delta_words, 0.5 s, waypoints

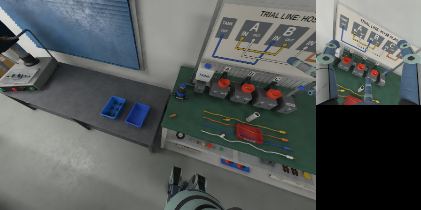R 459 199 252, 19 18 96, 97 9 -21, 142, tips 0 -82 147, 71 41 147, -71 41 147. Base. Camera 647, 0 84 54, 100 0 0

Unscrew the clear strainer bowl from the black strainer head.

R right 0 B507536490
